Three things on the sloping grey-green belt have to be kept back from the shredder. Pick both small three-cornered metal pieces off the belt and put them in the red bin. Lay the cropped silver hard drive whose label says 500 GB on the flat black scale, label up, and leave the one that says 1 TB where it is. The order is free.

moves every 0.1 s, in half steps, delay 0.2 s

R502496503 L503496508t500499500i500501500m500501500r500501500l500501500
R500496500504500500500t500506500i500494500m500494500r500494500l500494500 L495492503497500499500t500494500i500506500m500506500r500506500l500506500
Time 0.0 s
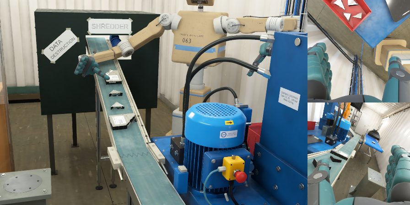C517 R410609753538507408418457463156t500404681i543593684m514593684r486593684l457593684e452587859 L658592695500600500412501548156t500597680i543407683m514407683r486407683l457407683e706529763

R496492498511498498500t500511500i500489500m500489500r500489500l500489500 L483486496493500500500t500488500i500512500m500512500r500512500l500512500
R493488493518496496500t500511500i500489500m500489500r500489500l500489500 L469478489486502500500t500488500i500512500m500512500r500512500l500512500
R493486488527494495500t500510499i500489499m500489499r500489499l500489499 L452468480481502500500t500489500i500511500m500511500r500511500l500511500
R491484486535496495500t500509499i500489500m500489500r500489500l500489500 L440462479477500500500t500490499i500511500m500511500r500511500l500511500
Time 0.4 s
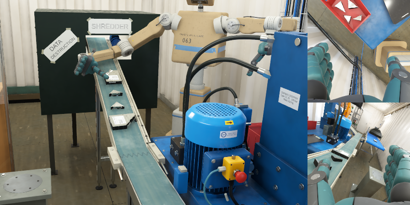C517 R409609752539512409417461460149t500410682i543586684m514586684r486586684l457586684e452585858 L655590693501600496412503548149t500590681i543415684m514415684r486415684l457415684e706531762

R491482486537498495500t500510499i500489500m500489500r500489500l500489500 L433458476472500501500t500490499i500511500m500511500r500511500l500511500
R494480487537498495500t500510499i500488500m500488500r500488500l500488500 L434456478472500501500t500490500i500511500m500511500r500511500l500511500
R498482489537500495500t500510500i500489500m500489500r500489500l500489500 L438458480475500502500t500489500i500511500m500511500r500511500l500511500
R500484488537502495500t500511500i500489500m500489500r500489500l500489500 L449468483478500502500t500489500i500511500m500511500r500511500l500511500
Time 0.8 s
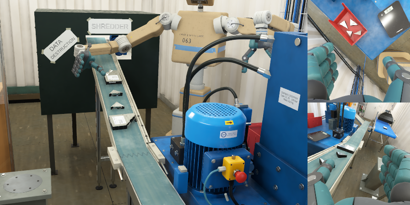C517 R407607749542530414417475450129t500420681i543574684m514574684r486574684l457574684e448578852 L643583688501598480412510547128t500579681i543426684m514426684r486426684l457426684e702539757

R503484489537504495500t500511500i500489500m500489500r500489500l500489500 L463476490482500502500t500489500i500511500m500511500r500511500l500511500
R505482490537506495500t500511500i500489500m500489500r500489500l500489500 L481484496489500502500t500489500i500511500m500511500r500511500l500511500
R508484490537506498500t500511500i500489500m500489500r500489500l500489500 L496492500t500489500i500511500m500511500r500511500l500511500
R510484489537508498500t500511500i500488500m500488500r500488500l500488500 Lt500489500i500511500m500511500r500511500l500511500
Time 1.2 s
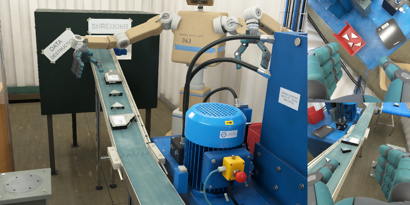C517 R407605746543554427415497447102t500432681i543560684m514560684r486560684l457560684e446570843 L631576683500593464412517545101t500567681i543440684m514440684r486440684l457440684e695549749

R512486490537510498500t500511500i500488500m500488500r500488500l500488500 Lt500489500i500512500m500512500r500512500l500512500
R514488491535512499500t500511500i500488500m500488500r500488500l500488500 Lt500489500i500512500m500512500r500512500l500512500
R516490492535514499500t500511500i500488500m500488500r500488500l500488500 Lt500489500i500511500m500511500r500511500l500511500
R516492492532516499500t500512500i500488500m500488500r500488500l500488500 Lt500489500i500505500m500505500r500505500l500505500
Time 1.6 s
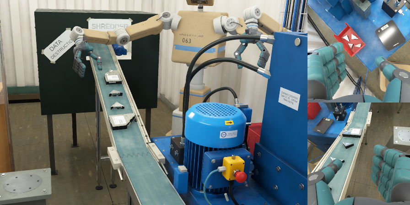C517 R408603743541569440412511453081t500441681i543548684m514548684r486548684l457548684e447562834 L630576683500593463412517544081t500558681i543451684m514451684r486451684l457451684e694549749

R518494491532518499500t500512500i500494500m500494500r500494500l500494500 Lt500489500i500504500m500504500r500504500l500504500
R522498493532518501500t500512500i500495500m500495500r500495500l500495500 Lt500495499i500504499m500504499r500504499l500504499
R524496492533520503500t500501500i500498500m500498500r500498500l500498500 Li500502500m500502500r500502500l500502500
R525500494530522502500t500505499i500496499m500496499r500496499l500496499 Lt500498500
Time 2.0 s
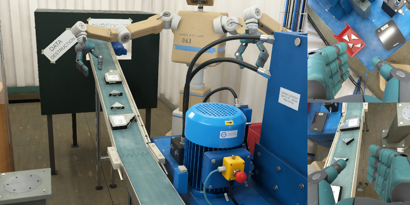C517 R411602741536582455408523469057t500453681i543536684m514536684r486536684l457536684e449558825 L630576683500593463412517544061t500547681i543460684m514460684r486460684l457460684e694549749

R525502494528522504500i500499500m500499500r500499500l500499500 Lt500493499i500502500m500502500r500502500l500502500
R526506496529522505500t500506500 Lt500497500i500499500m500499500r500499500l500499500
R528506496529522505500t500505500 Lt500497500i500501500m500501500r500501500l500501500
R531510497526524507500t500504499i500499499m500499499r500499499l500499499 Li500499500m500499500r500499500l500499500
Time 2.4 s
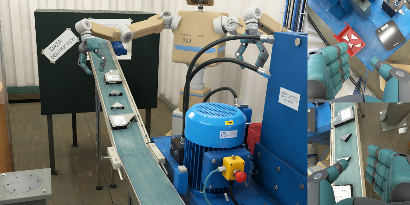C517 R416603738527592473404526493048t500459680i543533684m514533684r486533684l457533684e453556818 L631576683500593463412517544054t500542680i543463684m514463684r486463684l457463684e694549749

R532514499524526508500t500508498i500496499m500496499r500496499l500496499
R532518499524526508500t500501500i500501500m500501500r500501500l500501500
R529518498524528508500i500501500m500501500r500501500l500501500
R531520500522528509500
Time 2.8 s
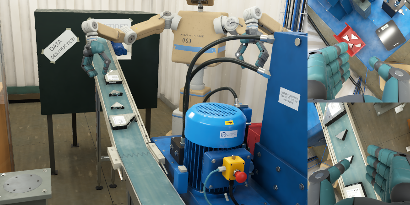C517 R422607737518598488404520517042t500464679i543531683m514531683r486531683l457531683e459558811 L631576683500593463412517544053t500541680i543462684m514462684r486462684l457462684e694549749

R533522500522528512500i500501500m500501500r500501500l500501500
R532528501520528513500
R532528501518528514500
R531530504518528514500
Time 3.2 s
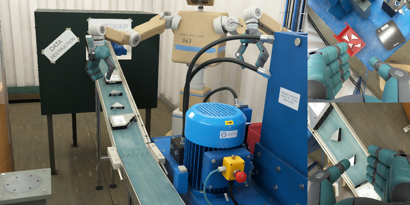C517 R428612736509600503409507541044t500463680i543533683m514533683r486533683l457533683e465560805 L631576683500593463412517544053t500541680i543462684m514462684r486462684l457462684e694549749

R530532507517528515500
R528536511515528516500
R526538512515530516500
R521534515512526516500
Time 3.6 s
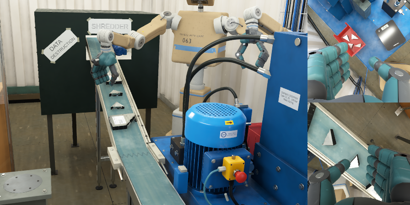C517 R434619736501599514419492557044t500463680i543533683m514533683r486533683l457533683e473563800 L631576683500593463412517544053t500541680i543462684m514462684r486462684l457462684e694549749

R513526518510518512500
R509520518507512507500
R505514516503510505500
R504508514502506503500
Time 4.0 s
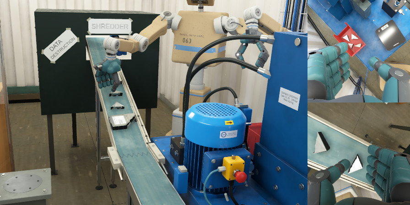C517 R438627739493596526434476571044t500463680i543533683m514533683r486533683l457533683e479567797 L631576683500593463412517544053t500541680i543462684m514462684r486462684l457462684e694549749

hold
R501496506
hold
hold
hold
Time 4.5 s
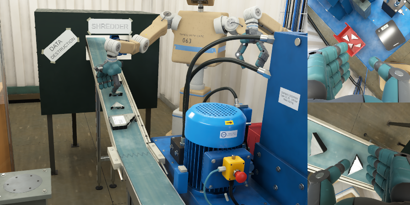C517 R438629740492596528437473573044t500463680i543533683m514533683r486533683l457533683e480569797 L631576683500593463412517544053t500541680i543462684m514462684r486462684l457462684e694549749

hold
R501494509 L501494506
R502492511 L503492508
R502494511
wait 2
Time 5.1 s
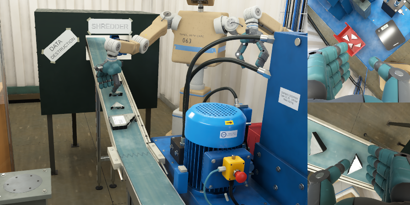C517 R438629740492596528437474573044t500463680i543533683m514533683r486533683l457533683e479570798 L631575683500593463412517544053t500541680i543462684m514462684r486462684l457462684e694549749

hold
R501498506
R499502506500496500500t500503499i500499500m500499500r500499500l500499500
R497506507501494497500t500500501i500501500m500501500r500501500l500501500
R497508507501494497500t500503500i500499500m500499500r500499500l500499500
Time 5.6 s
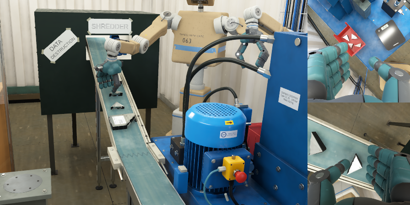C517 R438629741492596528436473572044t500463680i543533683m514533683r486533683l457533683e479570798 L631576683500593463412517544053t500541680i543462684m514462684r486462684l457462684e695548749

R498506508t500505499i500498500m500498500r500498500l500498500
R500506507498498501500t500507499i500497500m500497500r500497500l500497500
R501508509t500501500i500501500m500501500r500501500l500501500
R501508509500498500500t500498500i500500501m500500501r500500501l500500501
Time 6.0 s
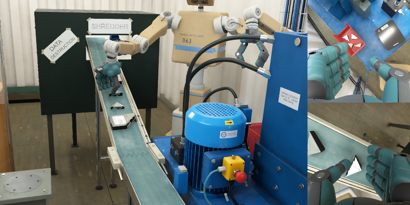C517 R438631741492596528434474570040t500466680i543532683m514532683r486532683l457532683e479570798 L631575683500593463412517544053t500541680i543462684m514462684r486462684l457462684e695548749

R499508510i500501500m500501500r500501500l500501500
R501506509
R501508509
R500506507
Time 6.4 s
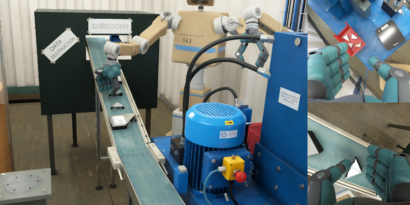C517 R437634742491596528433474569040t500466680i543532684m514532684r486532684l457532684e480571798 L631575683500593463412517544053t500541680i543462684m514462684r486462684l457462684e695548749

R499506510
R499506510
R499508510
R501508509
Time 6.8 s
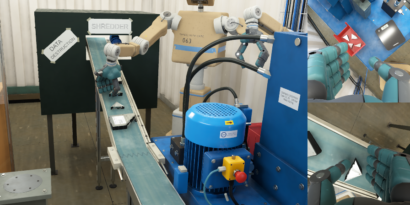C517 R437636742491596528433474569041t500465680i543532683m514532683r486532683l457532683e480572799 L631575683500593463412517544053t500541680i543462684m514462684r486462684l457462684e695548749

R501508509
R501506509
R501496506
Rt500501500
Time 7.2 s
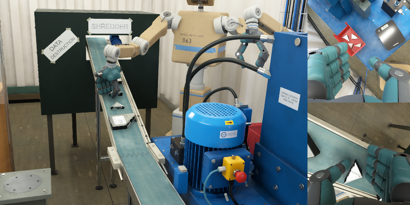C517 R437638743491596528433474569041t500465680i543532683m514532683r486532683l457532683e480573799 L631575683500593463412517544053t500541680i543462684m514462684r486462684l457462684e695548749

Rt500503500i500499500m500499500r500499500l500499500
L501496506
hold
Rt500502500i500499500m500499500r500499500l500499500
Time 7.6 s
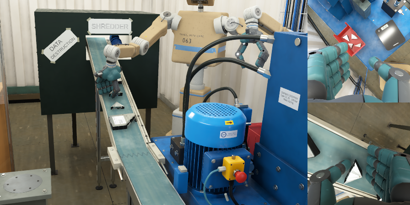C517 R437638742491596528433474569041t500466680i543532683m514532683r486532683l457532683e480573799 L631576683500593463412517544053t500541680i543462684m514462684r486462684l457462684e694548749

Rt500503500i500498500m500498500r500498500l500498500
Rt500506499i500497500m500497500r500497500l500497500
R504496507t500501500i500498500m500498500r500498500l500498500
R506496506t500503500i500496500m500496500r500496500l500496500
R506498506t500503501i500496500m500496500r500496500l500496500
R505498504
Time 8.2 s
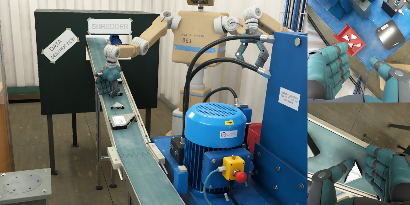C517 R437638743491596528433474569033t500471679i543529683m514529683r486529683l457529683e480573800 L631576683500593463412517544053t500541680i543462684m514462684r486462684l457462684e695548749

Rt500503501i500496501m500496501r500496501l500496501
Rt500504500i500496500m500496500r500496500l500496500
Rt500504500i500496500m500496500r500496500l500496500
R501496506t500505500i500495500m500495500r500495500l500495500
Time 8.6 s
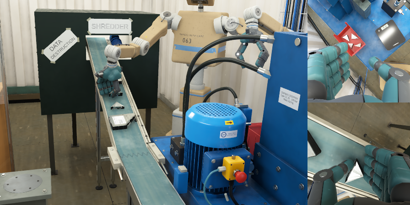C517 R438638742491596528433474569027t500473680i543526683m514526683r486526683l457526683e480574799 L631576683500593463412517544053t500541680i543462684m514462684r486462684l457462684e695548749

Rt500499500i500495500m500495500r500495500l500495500 L501496506
Rt500499500i500495500m500495500r500495500l500501500
Ri500495500m500495500r500495500l500502500
Ri500495500m500495500r500495500
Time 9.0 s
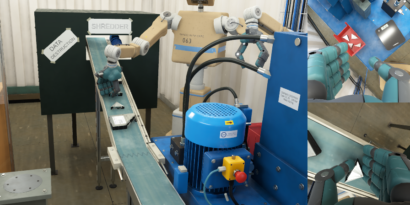C517 R438638742491596528433474569019t500475680i543520684m514520684r486520684l457520684e480574799 L631576684500593463412517544053t500541680i543462684m514462684r486462684l457462684e695548749

Ri500495500m500495500r500495500
R501498506i500495500m500495500r500495500
Ri500494500m500494500r500494500 L500496504
hold
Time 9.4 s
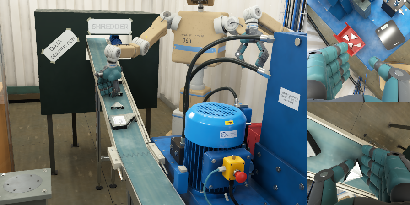C517 R438638742491596528433474569018t500474680i543518684m514518684r486518684l457518684e480574799 L631576684500593463412517544053t500541680i543462684m514462684r486462684l457462684e695548749

Ri500494500m500494500r500494500
Ri500494499m500494499r500494499
Ri500493499m500493499r500493499
hold
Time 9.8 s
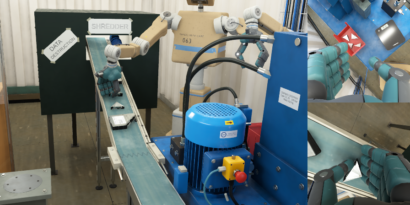C517 R438638742491596528433474569017t500473680i543516684m514516684r486516684l457516684e480573799 L631576684500593463412517544053t500541680i543462684m514462684r486462684l457462684e695548749

Rt500501500r500498499
hold
hold
Rt500501500
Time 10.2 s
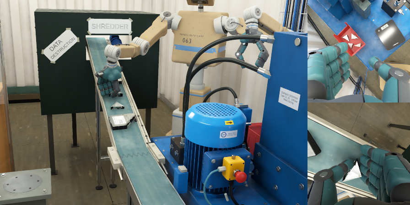C517 R438638742491596528433474569017t500472681i543515684m514515684r486515684l457515684e480573799 L631576684500593463412517544053t500541680i543462684m514462684r486462684l457462684e695548749

Ri500497500m500497500
Rt500505499i500497499m500497499r500497499l500497499
Rt500509497i500495498m500495498r500495498l500495498
Rt500512496i500494498m500494498r500494498l500494498
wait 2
R500484500t500508498i500496499m500496499r500496499l500496499 L501498502
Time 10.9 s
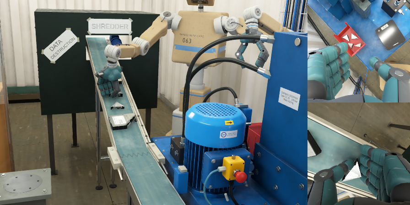C517 R438638742491596528433474569015t500473680i543514684m514514684r486514684l457514684e480574799 L631576684500593463412517544053t500541680i543462684m514462684r486462684l457462684e695548749

R502472492t500507498i500497499m500497499r500497499l500497499 L501500497
R508464479494502499500
R519462467488504500500
R536468449479508501500r500496498l500496498
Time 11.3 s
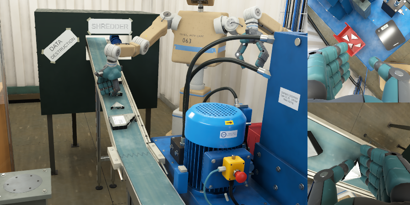C517 R438636741491596528433474569014t500474680i543514684m514514684r486514684l457514684e480571798 L631576683500593463412517544053t500541680i543462684m514462684r486462684l457462684e694549749

R554476435473508498500t500509497i500496498m500496498 L501496506
R564482433472508496500t500510497i500495498m500495498r500495498l500495498
R570484435473508498500
R576486440475508497500 L500496504
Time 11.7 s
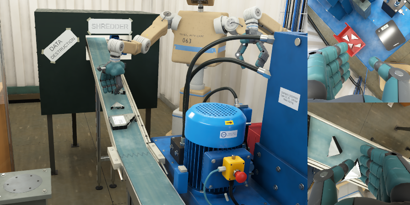C517 R445630729493599515436484575014t500474680i543514684m514514684r486514684l457514684e483570796 L631576683500593463412517544053t500541680i543462684m514462684r486462684l457462684e694550749

R578484444479508497500
R579482448481506496500
R582480451482506495500
R586480456486506492500
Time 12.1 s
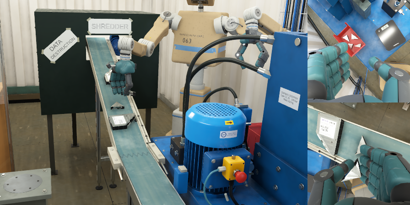C517 R459628715494600499441497581014t500474680i543514683m514513683r486514683l457514683e490575794 L631576683500593463412517544053t500541680i543462684m514462684r486462684l457462684e694550749

R587478457487506491500
R588478459490506492500
R588478464494506490500
R590476467494506490500
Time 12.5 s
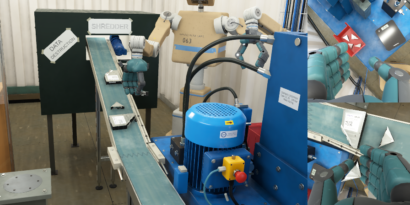C517 R480623702498599486446511583014t500474680i543513683m514513683r486514683l457514683e499575791 L631576683500593463412517544053t500541680i543462684m514462684r486462684l457462684e694550748

R590476470495506492500
R589478472496506490500
R582478477498506489500
R564482486499504491500
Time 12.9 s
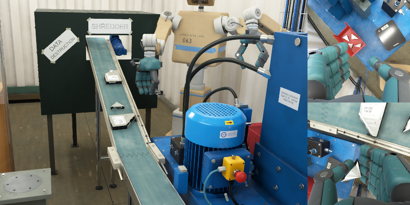C517 R498620694503598482450517585014t500474680i543513683m514513683r486514683l457514683e508571786 L631576683500593463412517544053t500541680i543462684m514462684r486462684l457462684e694550748

R545486493499502494500
R522490501
hold
hold
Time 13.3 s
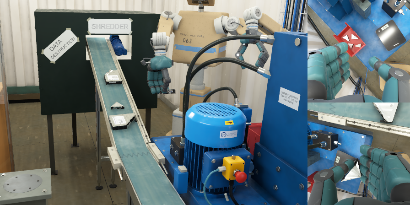C517 R515617688508598482455520587014t500474680i543513683m514513683r486514683l457514683e514565783 L631576683500593463412517544053t500541680i543462684m514462684r486462684l457462684e693550748

hold
hold
R501502506 L502502503
R501510506e502494492 L500510504e487532491
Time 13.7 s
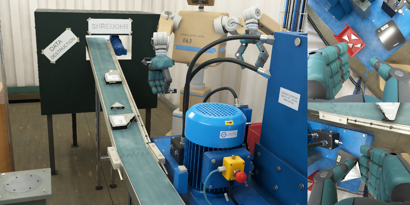C517 R516616687509598481455521587014t500474680i543513683m514513683r486514683l457514683e514565783 L630576683500593463412517544053t500541680i543462684m514462684r486462684l457462684e693550748

R500520507e502508492 L500520504e487542491
R499530506e500520493 L500528504e490548492
R499536506e500526493 L502534503e491552494
R500544507e500532493 L500544504500500500500e492558495
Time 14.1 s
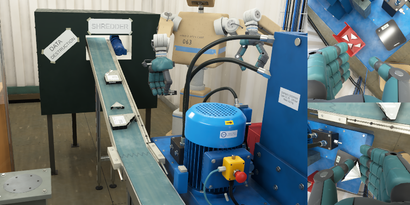C517 R516619687509598481455521587014t500474680i543513683m514513683r486514683l457514683e515568782 L631579683500593463412517544053t500541680i543462684m514462684r486462684l457462684e693553748

R500550507e501532494 L500552504e493560497
R500542507e500528493 L500542504e493554497
R501534506e500524493 L500534504e494548494
R500530504e499522491 L500530504e494546494
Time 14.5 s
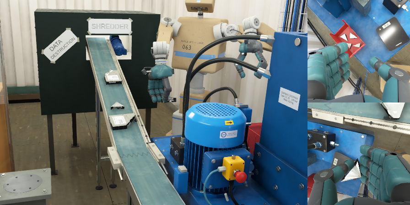C517 R516628687509598481455521587014t500474680i543513683m514513683r486514683l457514683e514578782 L630589683500593463412517544053t500541680i543462684m514462684r486462684l457462684e694562748

R500534507e499526491 L500534504e494548494
R499534506e499526491 L502534503e494548494
R499534506e499526491 L502532503e494546494
R499532506e499526491 L502532503e494544494
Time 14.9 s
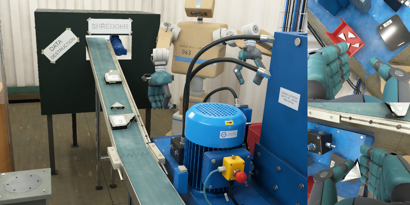C517 R516639687509598481455521587014t500474680i543513683m514513683r486514683l457514683e514588782 L630599683500593463412517544053t500541680i543462684m514462684r486462684l457462684e694569749

R500532507e499526491 L500532504e494544494
R501530506e499524491 L500530504e494542494
R500530504e499524491 L500530504e497540495
R499532506e498526489 L503532505e497542495
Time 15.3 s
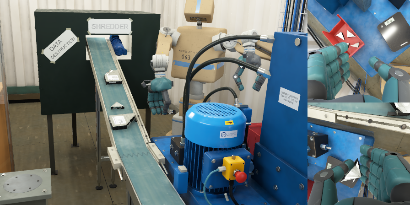C517 R516646687509598481455521587014t500474680i543513683m514513683r486514683l457514683e514597782 L630606682500593463412517544053t500541680i543462684m514462684r486462684l457462684e695575749

R499532506e499528491 L503532505e497542495
R500530504e499528491 L500530504e497540495
R500532504e499530491 L500532504e497540495
R500536504e499532491 L502534503500500500500e497540495
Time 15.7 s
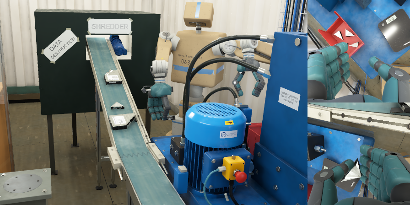C517 R516655687509598481455521587014t500474680i543513683m514513683r486514683l457514683e514607782 L631615683500593463412517544053t500541680i543462684m514462684r486462684l457462684e696580749

R500536504e499532491 L502534503e498538497
R500532504e499532491 L503532505e500534496
R499532506e498532489 L503532505e501530497
R499532506e498534489 L503530505e501528497
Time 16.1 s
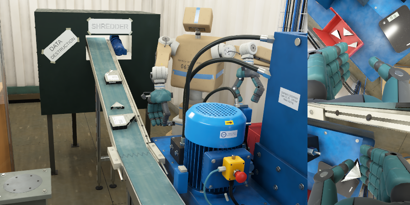C517 R516664687509598481455521587014t500474680i543513683m514513683r486514683l457514683e514617781 L630623682500593464412517544053t500541680i543462684m514462684r486462684l457462684e697585750

R500532504e498534489 L500532504e502526499
R500530504e498536489 L503530505e501520502
R500524504e498534489 L503526505e502508503
R499516506e498526489 L504516507e500500504
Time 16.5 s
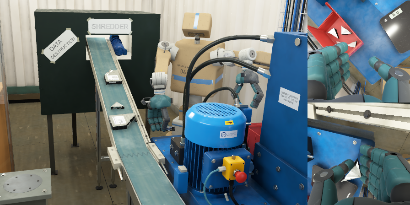C517 R516672688509598481455521587014t500474680i543513683m514513683r486514683l457514683e514627781 L630631683500593463412518544053t500541680i543462684m514462684r486462684l457462684e699586751

R498506504e497510492 L504506507e499502503
R499498503
L504496507
hold
